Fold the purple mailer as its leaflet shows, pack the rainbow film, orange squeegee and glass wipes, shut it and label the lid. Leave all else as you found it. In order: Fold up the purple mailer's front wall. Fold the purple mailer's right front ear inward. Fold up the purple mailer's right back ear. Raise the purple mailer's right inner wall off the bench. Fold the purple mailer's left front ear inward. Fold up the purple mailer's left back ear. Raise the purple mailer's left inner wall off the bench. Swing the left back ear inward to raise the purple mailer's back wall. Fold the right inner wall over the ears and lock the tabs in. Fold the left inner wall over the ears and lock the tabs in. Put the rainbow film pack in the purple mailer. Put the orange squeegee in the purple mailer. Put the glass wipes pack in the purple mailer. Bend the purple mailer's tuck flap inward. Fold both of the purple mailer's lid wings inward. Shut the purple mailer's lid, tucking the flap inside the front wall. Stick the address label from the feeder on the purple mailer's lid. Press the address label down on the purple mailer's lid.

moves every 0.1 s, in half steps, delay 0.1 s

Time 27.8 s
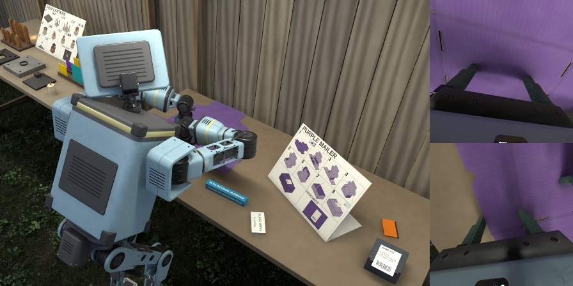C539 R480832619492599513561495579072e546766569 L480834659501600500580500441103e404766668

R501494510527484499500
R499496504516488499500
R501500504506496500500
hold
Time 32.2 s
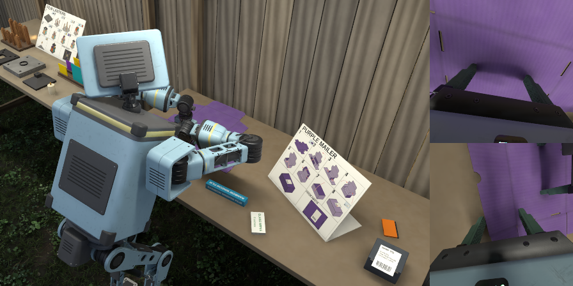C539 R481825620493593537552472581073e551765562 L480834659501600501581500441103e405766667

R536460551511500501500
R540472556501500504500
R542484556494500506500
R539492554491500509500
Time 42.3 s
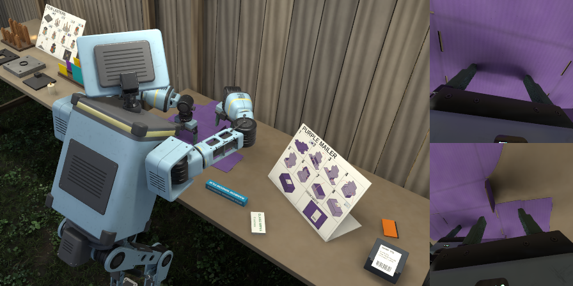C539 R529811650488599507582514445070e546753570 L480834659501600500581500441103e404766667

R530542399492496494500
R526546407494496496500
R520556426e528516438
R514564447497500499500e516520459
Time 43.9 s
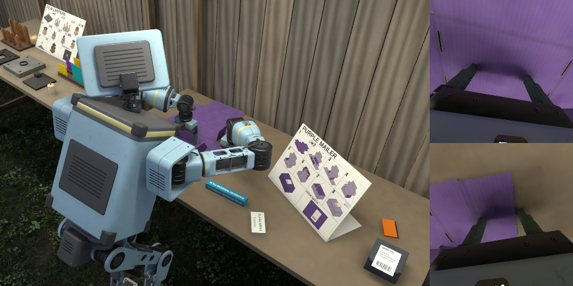C539 R537835619496600500585503447072e558761548 L480834659501600501581500441103e404766668

R494494506507500502500
R497488505
R497486505504498501500
R497492505509500497500
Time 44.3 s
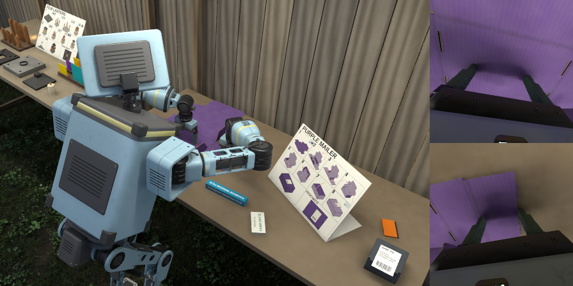C539 R536833620496600502585505447071e559761547 L480834659501600500581500441103e404766668

R497498505516502492500
R498502507520504489500
R498502507522508491500
R499496509526514502500e510500465
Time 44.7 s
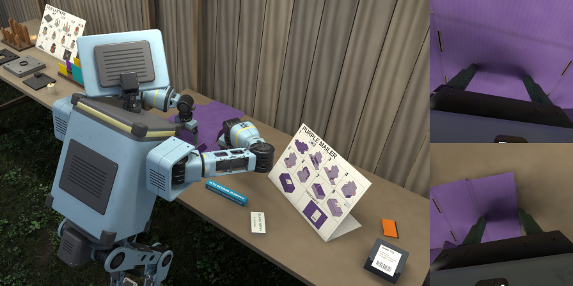C539 R536833620502599513584505447071e560761543 L480834659501600500581500441103e404766668

R497486509528518514500
R495456510532512525500
R487426511532504534500
R477412518528500535500
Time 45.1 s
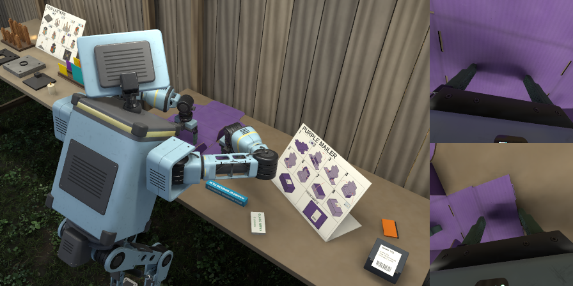C539 R536828621497595532577523441072e562761532 L480834659501600500581500441103e404766668

R468418523519498532500e502484480
R456426533506496525500
R448432540496492520500
R441444545491490518500
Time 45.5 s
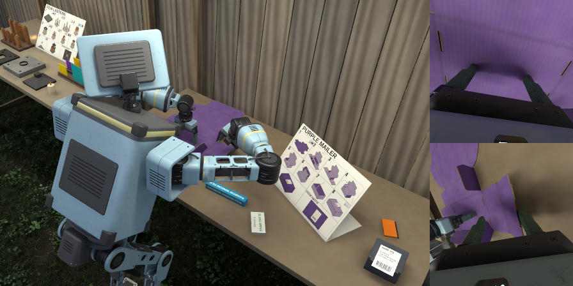C539 R530811625477587544570546446071e563758527 L480834659501600500581500441103e404766668

R438450548489490516500
R434458549487490513500e482480578
R434466547489490510500e477480577
R442476542491494505500
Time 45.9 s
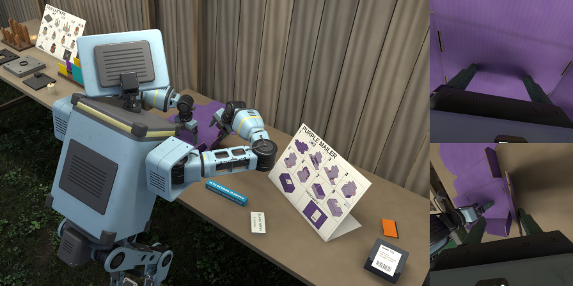C539 R517799634464587535569550447071e560754542 L480834659501600500581500441103e404766668

R461484530494498502500
R503492501494500496500
R544498475491500491500
R568502458489500485500
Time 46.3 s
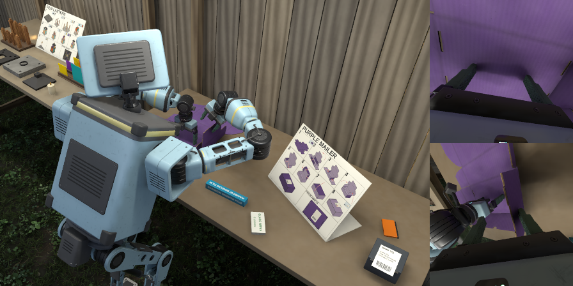C539 R509795639463588529570547446070e557751552 L480834659501600500581500441103e404766667

R573502455485500482500e511480469
R559498463486500484500e506474479
R539494477489500487500
R518496490
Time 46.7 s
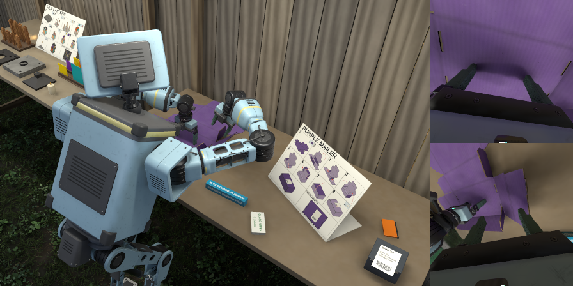C539 R523795630474594520574533442070e559747546 L480834659501600500581500441103e404766668

R506502498
hold
hold
R477504525489496487534 L491486503
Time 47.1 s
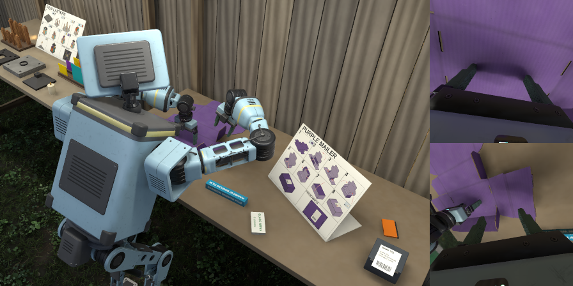C539 R525794628477596518576530441070e559746545 L480834659501600500581500441103e404766668

R451506544481494475500 L485444507499502503460
R435506553480494471500 L482406515500500500460e475448513
R436510549480494473500 L473398513500502500460e466442513
R437516546487496481500 L465410509502512499460e460450513
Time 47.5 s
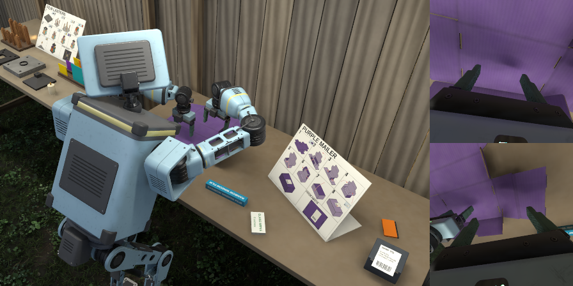C539 R515795637493600505581509442104e551742561 L477820661500600500581500441079e401761669

R435526545492498490500 L458430508503524501460e458462512
R435532545 L448456501505542503460e455476511
R435532545 L439478495507558502460e444486510
R437536544502500499500 L436494490507568502472e435492509
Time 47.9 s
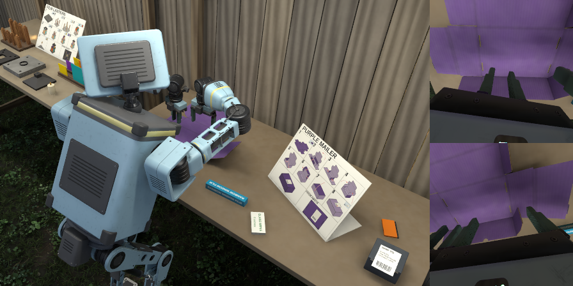C539 R501801647500600499582500443104e538742578 L466807662500600503564503423021e392752672

R440542541 L433498489509572501500
R452558533 L432502487509572503500
R464572525 L433502489508572504500
R475582519 L432500487508572504500
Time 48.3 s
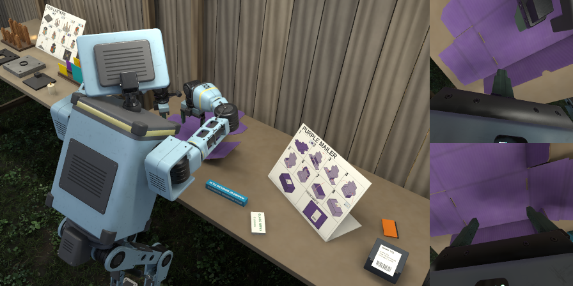C539 R489812655500600500582500443104e527747588 L451806659502600510515509402000e378751673

R482586515 L432504485509570503500
R486580509e479540513 L428512480509566501500e423500490
R489566506 L427522478507560502500e422506486
R493548504 L438534478505548503500e436514485
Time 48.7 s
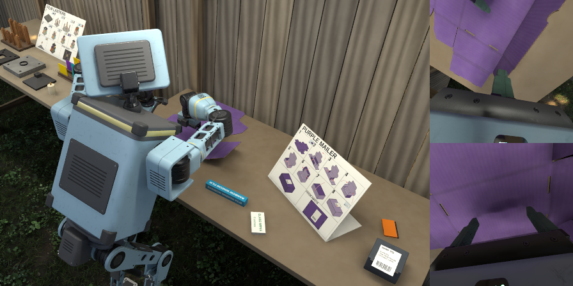C539 R485829658500600500582500443104e521757592 L436808655508599514464516408000e361751672

R499534503 L454542482503536503500
R503522501 L473538488503520501500
R502518499 L488532496500508500500
L498518501
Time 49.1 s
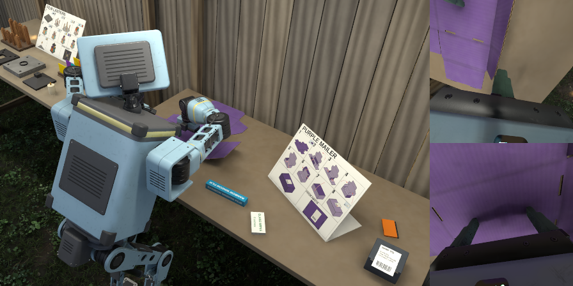C539 R484834659500600500582500443104e519761593 L427816652510598515444518419000e350755669

R502520499
hold
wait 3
L503502503
L504502505
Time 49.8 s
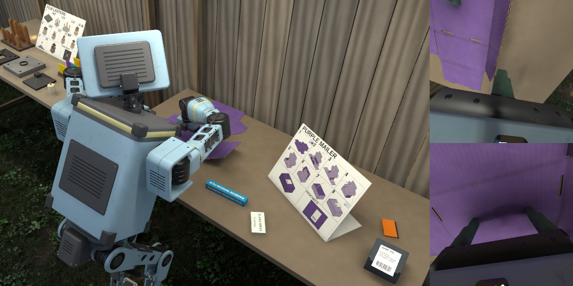C539 R484834659500600500582500443104e519761593 L427817652510598514444517419000e349756669

hold
L501502502
hold
L501508502
R502522499 L503536508492504490500
